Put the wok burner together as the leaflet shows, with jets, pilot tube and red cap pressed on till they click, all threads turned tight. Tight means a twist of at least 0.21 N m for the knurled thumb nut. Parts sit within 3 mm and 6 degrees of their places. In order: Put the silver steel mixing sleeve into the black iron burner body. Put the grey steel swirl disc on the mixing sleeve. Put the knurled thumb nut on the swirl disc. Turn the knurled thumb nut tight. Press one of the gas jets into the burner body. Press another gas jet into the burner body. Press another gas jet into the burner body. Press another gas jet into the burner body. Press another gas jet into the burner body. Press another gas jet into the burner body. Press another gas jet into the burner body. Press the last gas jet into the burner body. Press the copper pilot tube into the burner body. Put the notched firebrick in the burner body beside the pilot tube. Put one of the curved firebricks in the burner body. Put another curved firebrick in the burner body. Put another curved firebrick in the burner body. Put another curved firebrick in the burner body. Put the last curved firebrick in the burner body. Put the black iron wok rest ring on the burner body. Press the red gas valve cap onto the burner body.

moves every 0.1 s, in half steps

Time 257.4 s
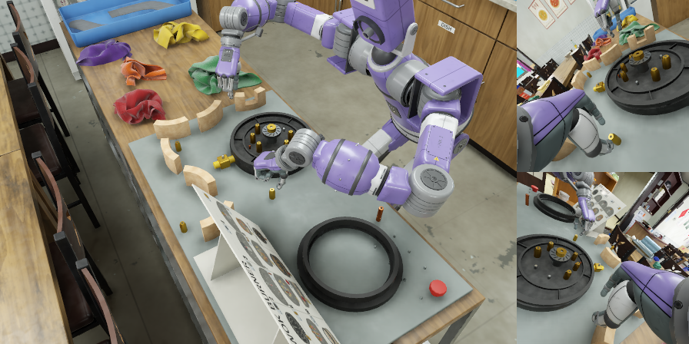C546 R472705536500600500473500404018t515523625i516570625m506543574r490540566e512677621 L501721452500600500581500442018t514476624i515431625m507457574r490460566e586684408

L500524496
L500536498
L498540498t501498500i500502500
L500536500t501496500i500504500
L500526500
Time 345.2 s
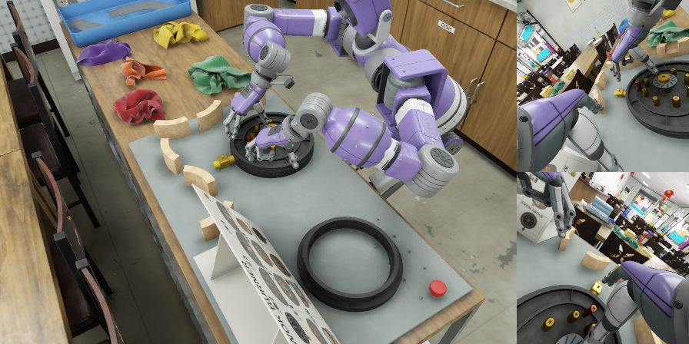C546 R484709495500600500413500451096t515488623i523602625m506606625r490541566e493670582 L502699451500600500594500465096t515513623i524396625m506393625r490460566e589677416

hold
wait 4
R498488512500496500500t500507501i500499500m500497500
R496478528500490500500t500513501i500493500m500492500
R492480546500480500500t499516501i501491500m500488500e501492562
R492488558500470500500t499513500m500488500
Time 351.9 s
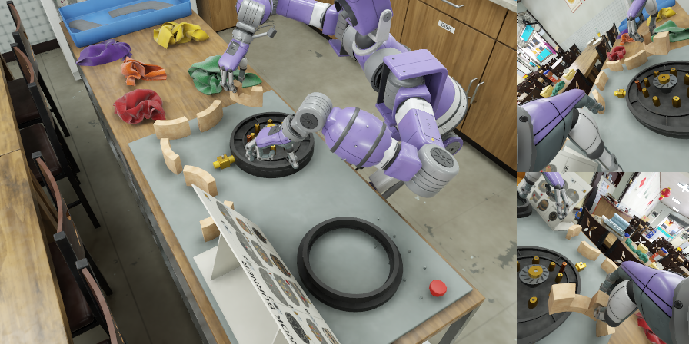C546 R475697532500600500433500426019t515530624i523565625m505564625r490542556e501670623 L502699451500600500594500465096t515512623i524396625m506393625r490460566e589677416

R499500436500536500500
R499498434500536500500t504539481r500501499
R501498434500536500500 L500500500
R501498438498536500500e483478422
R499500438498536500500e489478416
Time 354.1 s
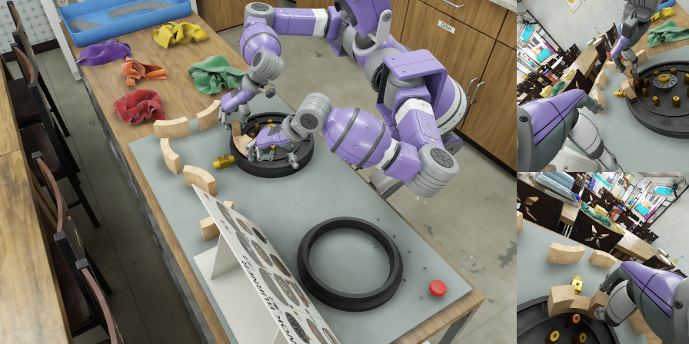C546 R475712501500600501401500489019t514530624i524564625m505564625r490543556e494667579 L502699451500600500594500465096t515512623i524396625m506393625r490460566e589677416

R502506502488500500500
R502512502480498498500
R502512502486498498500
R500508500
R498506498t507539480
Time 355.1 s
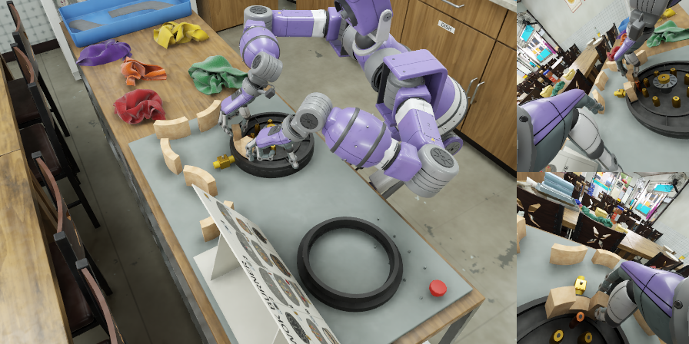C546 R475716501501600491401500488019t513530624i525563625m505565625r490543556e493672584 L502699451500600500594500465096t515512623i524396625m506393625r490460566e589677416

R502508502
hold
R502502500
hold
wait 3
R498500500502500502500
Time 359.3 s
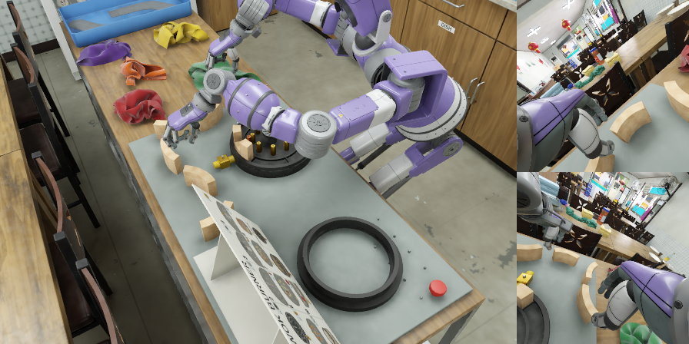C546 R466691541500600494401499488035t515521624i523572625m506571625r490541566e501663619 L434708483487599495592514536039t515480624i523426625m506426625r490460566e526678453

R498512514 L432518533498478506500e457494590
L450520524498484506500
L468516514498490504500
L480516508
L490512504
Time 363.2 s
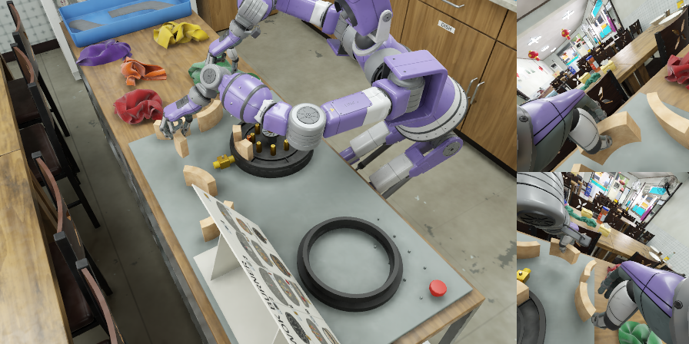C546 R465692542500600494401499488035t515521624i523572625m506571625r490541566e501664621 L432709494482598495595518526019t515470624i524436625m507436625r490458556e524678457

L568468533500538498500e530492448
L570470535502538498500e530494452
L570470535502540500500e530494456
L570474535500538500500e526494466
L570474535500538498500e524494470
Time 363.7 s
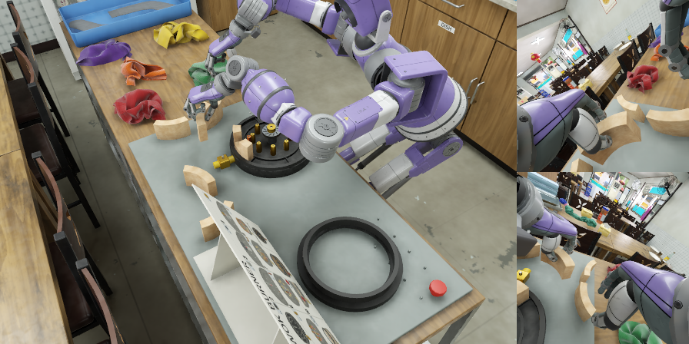C546 R465692542500600494401499488035t515521624i523572625m506571625r490541566e501664621 L451702504482598501598518490019t515470624i524436625m507436625r490458556e532677445

L570476535500538498500e522492474
L570476535502538498500
L572476535502538500500
L570482535500538498500
L564488533500534498500
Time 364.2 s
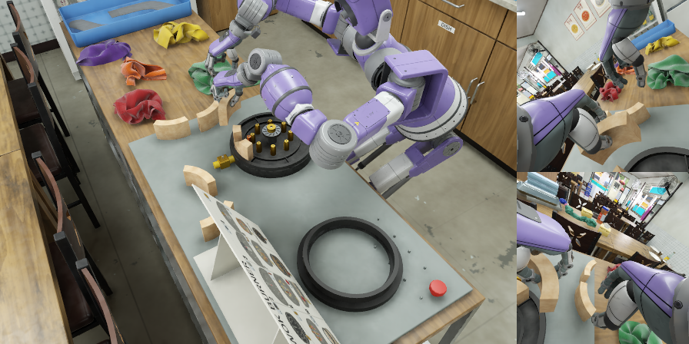C546 R465692542500600494401499488035t515521624i523572625m506571625r490541566e501664621 L470696514484598507588518457019t515470624i524436625m507436625r490458556e538676439

L556496530502526498500
L540506520502516500500
L520512510500506500500t504473490r499499500
L508514504
L500508500
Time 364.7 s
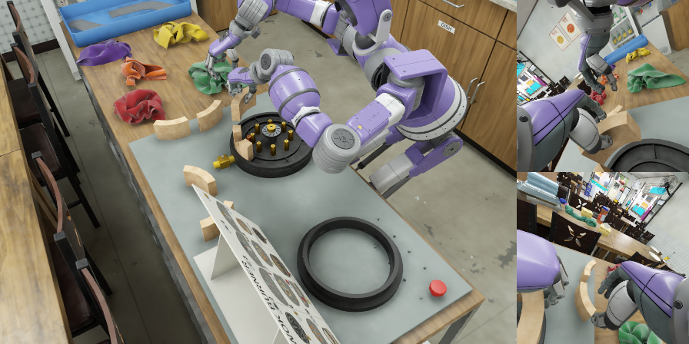C546 R465692542500600494401499488035t515521624i523572625m506571625r490541566e501664621 L479698519485598510582518445019t516470624i524436625m507436625r490457556e540678437

hold
L500500500
hold
hold
hold
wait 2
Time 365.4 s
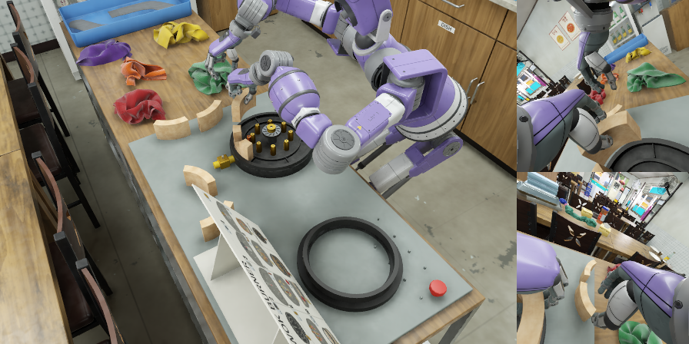C546 R465692542500600494401499488035t515521624i523572625m506571625r490541566e501664621 L479699519485598510582518446019t516470624i524436625m507437625r489457556e540679437

L500500500496504496500e496490504
L500506500492508492500
L500520500494506494500
L500532500
L500540498
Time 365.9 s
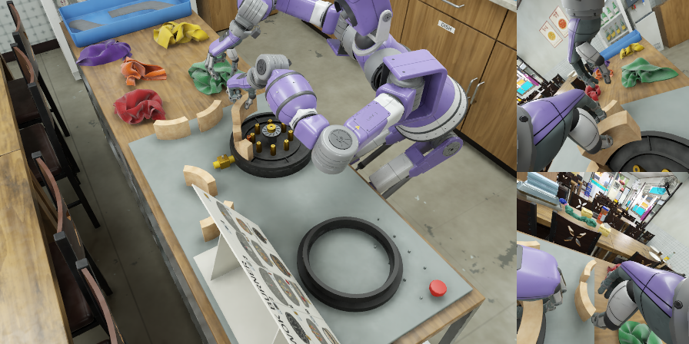C546 R465692542500600494401499488035t515521624i523572625m506571625r490541566e501664621 L479705519489599507580513442019t516470624i524436625m507437625r489457556e539679438

L500540498
L500536500
L500522500
L500510500
hold
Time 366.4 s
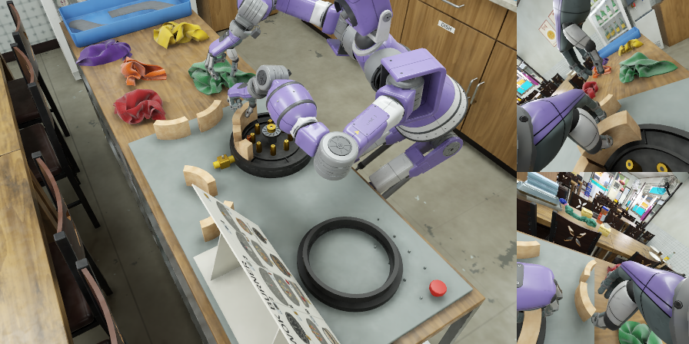C546 R465692542500600494401499488035t515521624i523572625m506571625r490541566e501664621 L479712519489599507581513442019t516470624i524436625m507437625r489457556e540684437

hold
Lt501473490
hold
hold
hold
L502502500
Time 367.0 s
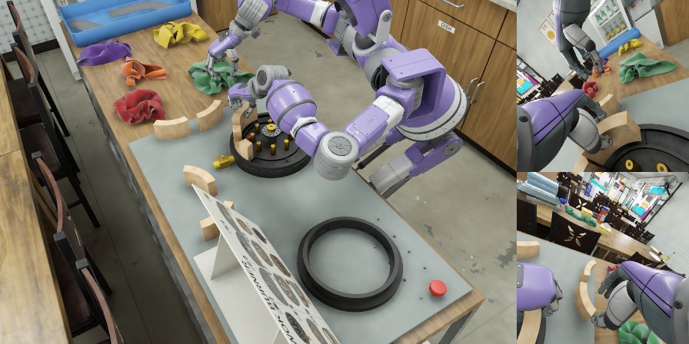C546 R465692542500600494401499488035t515521624i523572625m506571625r490541566e501664621 L479712519489599507581513442019t515471624i524436625m507437625r489457556e540684437

L502506500
L500510500e502498498
L500510500
L498506500
L498504502
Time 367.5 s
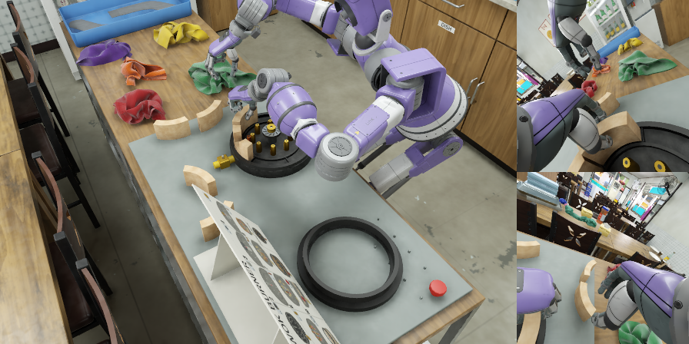C546 R465692542500600494401499488035t515521624i523572625m506571625r490541566e501664621 L479714519489599507581513442019t515471624i524436625m507437625r489457556e540684437

L498504502
L500508500
L502508500
L502508498
L502504498
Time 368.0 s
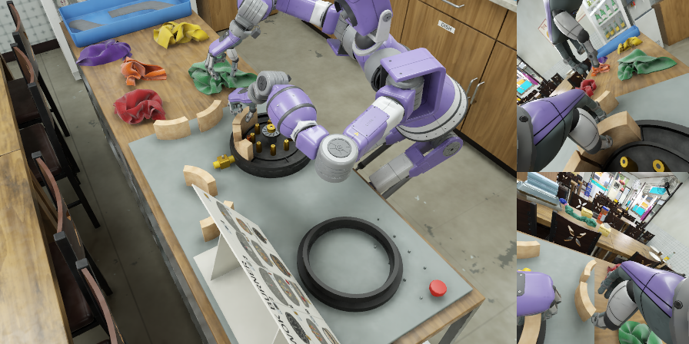C546 R465692542500600494401499488035t515521624i523572625m506571625r490541566e501664621 L479717519489599507581513442019t515471624i524436625m507437625r489457556e540686437

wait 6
L500502500t501486496i499506498m499507497
Lt500499500i500501500m500501500
Lt500501500i500499500m500499500
Lt500501500i500498500m500498500
Lt500501500i500498500m500498500
L502498500t500502500i500497500m500497500
L500482500t500507499i500493500m500494500r500502504
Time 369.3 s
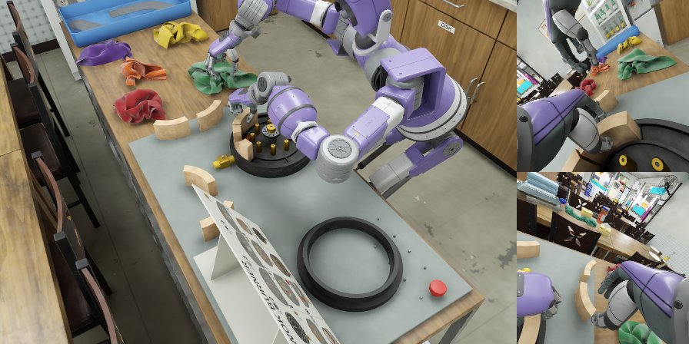C546 R465692542500600494401499488035t515521624i523572625m506571625r490541566e501664621 L479717519489599507581512442025t515473625i524433625m507433625r489457556e541686437

R500500498t500498500i501502500m500503500 L500462498t500506500r500501505
R496504482500498500500 L504444482t500504500i500496500r500501505
R492508460500494502500 L508436462r501501505
R487514436502484504500i500501500 L515450432t500499500i500501500r501501505
R483518416502474504500 L521470408t500499500e564488451
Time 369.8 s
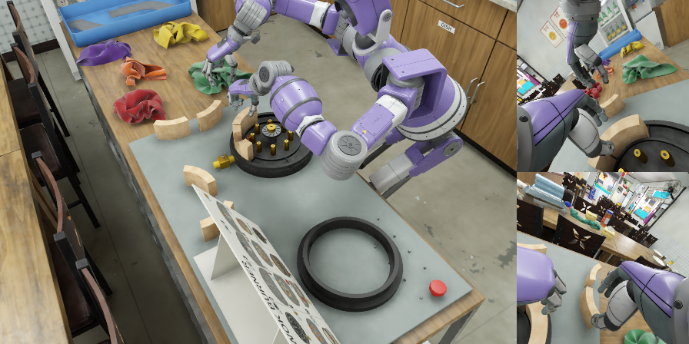C546 R464694536499600494401498484039t515520624i524574625m506574625r490541566e498665615 L481705513489599507580513442036t515479625i524428625m507428625r490459563e546680432

R481520404500470506500 L523484398r500501502e576492449
R479520398500468508500 L523488396
R479520396498466508500e483512428 L523492396
R479522398498464508500e487514430 L521496396
R477522400498466508500e491516430 L521496396
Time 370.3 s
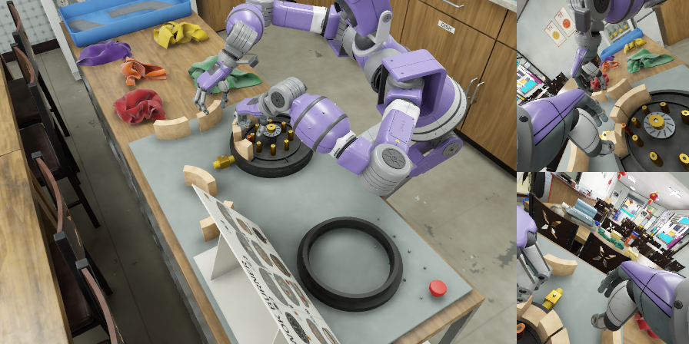C546 R458700507495600494412493453040t515519624i524574625m506574625r490541566e493668595 L488701482489599507580513442035t515478625i524429625m507428625r490460566e567680421

R477522398496466508500e495516428 L523498398
R479522398496466508500 L523504404
R479524400496466508500 L519510412
R479528402496468508500 L513518434
R479528408496468506500 L508522460
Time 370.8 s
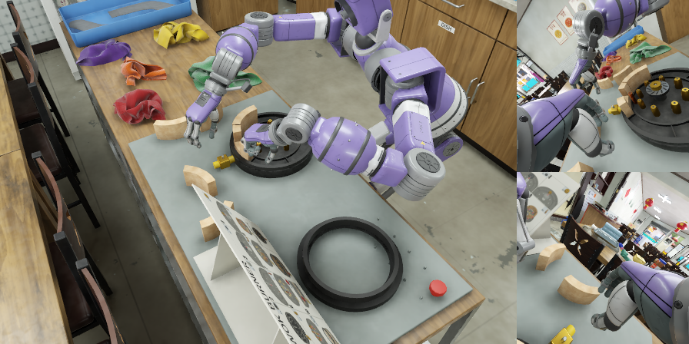C546 R452707478491599490432486428040t515519624i524574625m506574625r490541566e494674573 L494703458489599507580513442035t515478625i524429625m507428625r490460566e584681417

R483526424496474506500 L504516484
R486528442496482504500
R492522462496490502500e512508464 L500500500
R494518478498494502500e508500480
R496512490e504496492
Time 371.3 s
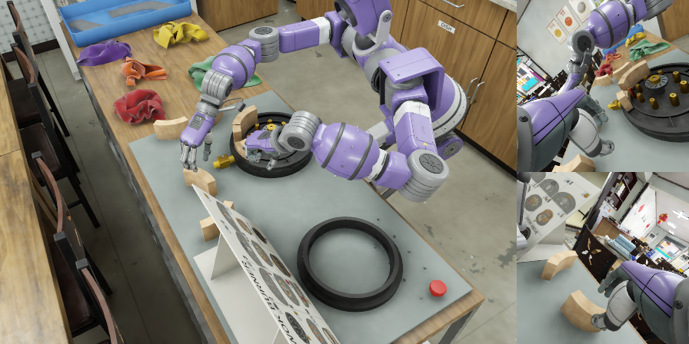C546 R450713465491599486445483419040t515519624i524574625m506574625r490541566e498677559 L494705455489599507580513442035t515478625i524429625m507428625r490460566e585681417

R498508496e502496498
hold
R500502500
hold
hold
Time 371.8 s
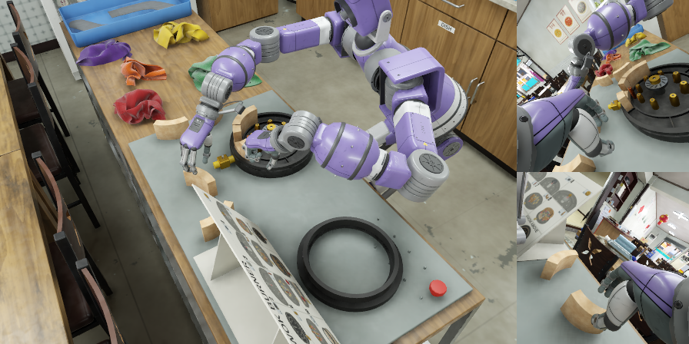C546 R449714464490599486445483418040t515519624i524574625m506574625r490541566e498677558 L494704455489599507581513442035t515478625i524429625m507428625r490460566e585681417

hold
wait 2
R500512500
R500524500
R500534500
R500540498t500503500i500498500m500498500
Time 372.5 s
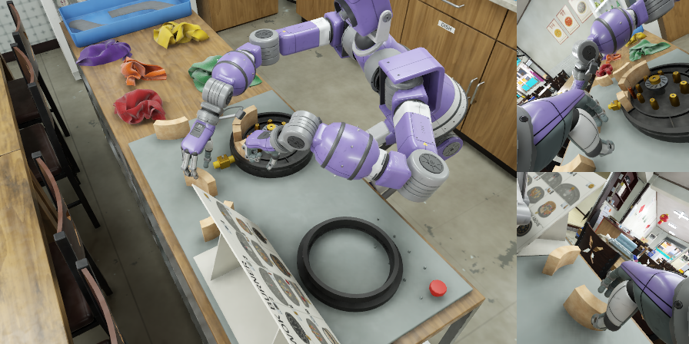C546 R449720464490599486445483418040t515519624i524574625m506574625r490541566e498679558 L494704455489599507580513442035t515478625i524429625m507428625r490460566e585681417

R500536500t500508500i500492500m500492500
R500526500t500512500i500488500m500489500
Rt500511500i500488500m500489500
R500504500t501502500i500499500m500499500
Rt502511497i499496498m500496498r500500498
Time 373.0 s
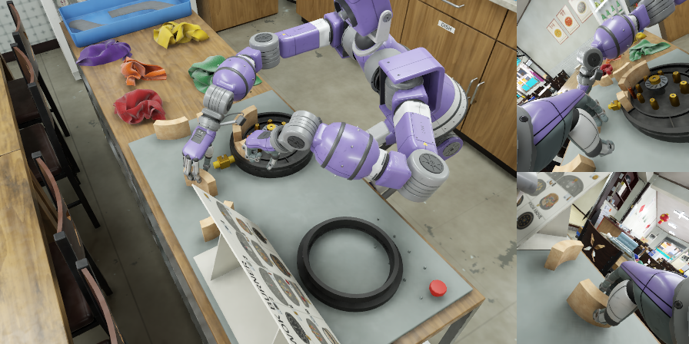C546 R449724463490598486445483418023t515527625i524565626m506566626r490541566e498683558 L494704455489599507580513442035t515478625i524429625m507428625r490460566e585681417

Rt503522492i498491496m500491495r500500497
Rt503526490i498488496m500488495
Rt502524491i498487496r500500497
Rt502525491i498485496m499486495r500500497
hold
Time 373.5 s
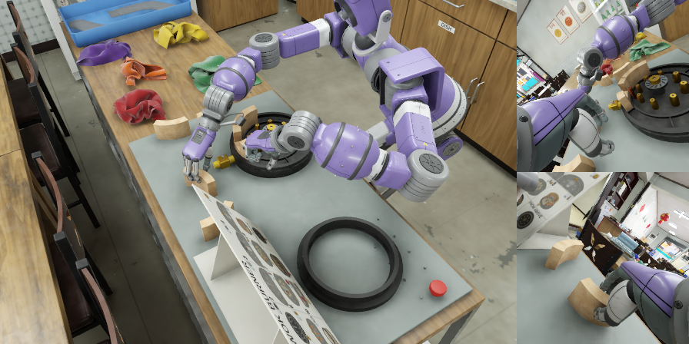C546 R449725464490599486445483418021t515530624i524566625m506566625r490541561e498683558 L494704455489599507581513442035t515478625i524429625m507428625r490460566e585681417

Rr500500497
R500500500
hold
Rr500501498
R500498500
R500482500
R500460500r500501499
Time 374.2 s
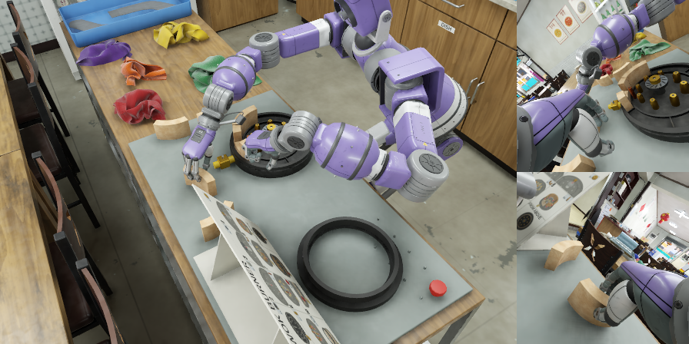C546 R449722464491599486445483418021t515530624i524565625m506565625r490542557e498682558 L494705455489599507581513442035t515478625i524429625m507428625r490460566e585681417

R502432502498496500500
R506412506498492500500e498454506
R512400514500488500500e498442514
R520400524500486500500e496442530
R532416540500486500500
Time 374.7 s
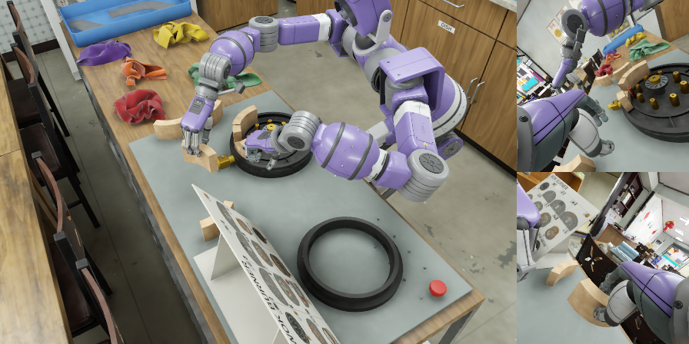C546 R453699467492598485453482413021t515530624i524565625m506565625r490542556e497670562 L494704455489599507580513442035t515478625i524429625m507428625r490460566e585681417

R546432556500484500500
R557460570500484500500
R563486577500484500500
R565498581500484498500e493504604
R565500583500484498500
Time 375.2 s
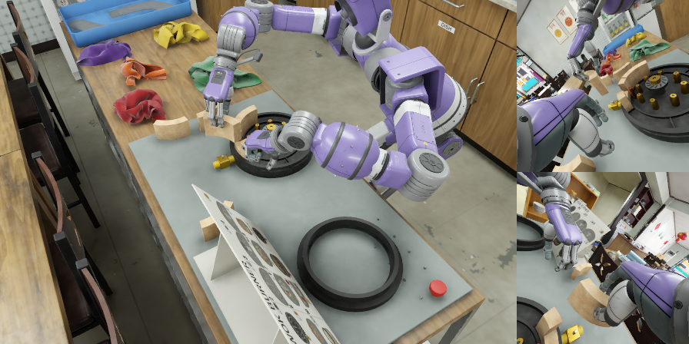C546 R469692488493598483467482407021t515529624i523565625m506565625r490542556e493667587 L494704455489599507580513442035t515478625i524429625m507428625r490460566e585681417

R565500581500484498500
R567502579502484498500
R565500579502484498500
R565500581500484498500e521504584
R565500581500486498500
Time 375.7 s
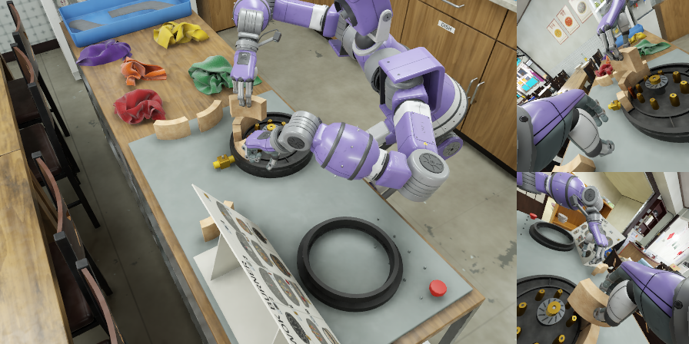C546 R486692510496598483481482404021t515529624i523565625m506565625r490542556e496669611 L494705455490599507581513442035t515478625i524429625m507428625r490460566e585681417

R567500581500484498500
R565500579500484498500
R561508575502486498500
R548514558502490498500
R536520542500492498500
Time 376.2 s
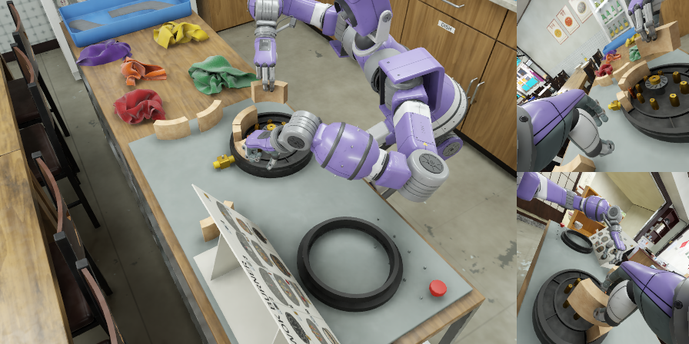C546 R502694529498598483492483402021t515529624i523565625m506565625r490542556e505673631 L494704455489599507580513442035t515478625i524429625m507428625r490460566e585681417

R520522522
R508520508
R502516502
R500508500
R500502500
